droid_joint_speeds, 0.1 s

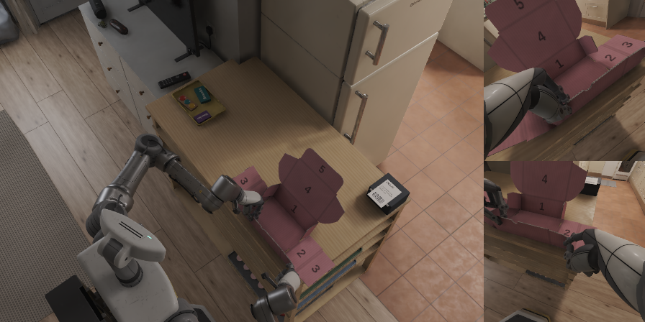R joints 18 60 -42 143 36 -69 86, 459 -168 883, -15 48 -87, 98 -2 -19, 0, tips 27 85 102, 32 119 131, 6 43 71, -11 40 64. L joints 53 51 -70 126 40 -70 80, 555 77 879, -16 -17 -97, -97 22 12, 0, tips 17 -41 134, 26 -55 136, 5 -52 132, -11 -47 60. Torso joints 712. Base. Camera 29 -564 2549, 33 44 -84, 78 -63 -2

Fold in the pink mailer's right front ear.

[0.02, -0.03, -0.02, -0.01, -0.01, -0.02, 0.01, 1.00, 0.000, 0.000, 0.000, 0.000, 0.000, 0.000, 0.000, 0.000, 0.000, 0.000, 0.000, 0.000, 0.00, 0.00, 0.00, 0.00, 0.00, 0.00, 0.00, 1.00, 0.000, 0.000, 0.000, 0.000, 0.000, 0.000, 0.000, 0.000, 0.000, 0.000, 0.000, 0.000, 0.000, 0.000, 0.000, 0.00]
